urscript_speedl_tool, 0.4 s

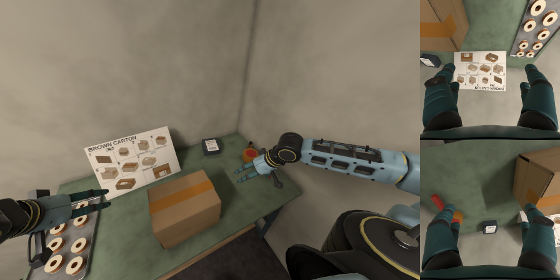R 177 477 376, -24 92 30, -94 -14 -31, 112, tips 18 -66 131, 19 66 131, -19 66 131, -19 -66 131. L -360 388 189, -16 84 52, -92 7 -39, 112, tips 19 66 131, 19 -66 131, -19 -66 131, -19 66 131. Base. Head -27 38. Camera 742, 0 62 78, 100 0 0

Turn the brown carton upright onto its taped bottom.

speedl(in_tool([-0.048, 0.042, 0.128, 0.20, -0.94, -0.28]), a=5) # right
rq_move(0) # right
set_thumb([0.000, 0.000, 0.000]) # right
set_index([0.000, 0.000, 0.000]) # right
set_middle([0.000, 0.000, 0.000]) # right
set_ring([0.000, 0.000, 0.000]) # right
speedl(in_tool([0.126, -0.033, 0.208, -0.23, -0.65, 0.00]), a=5) # left
rq_move(0) # left
set_thumb([0.000, 0.000, 0.000]) # left
set_index([0.000, 0.000, 0.000]) # left
set_middle([0.000, 0.000, 0.000]) # left
set_ring([0.000, 0.000, 0.000]) # left
set_base([0.000, 0.000, 0.000])
set_head([0.00, 0.00])
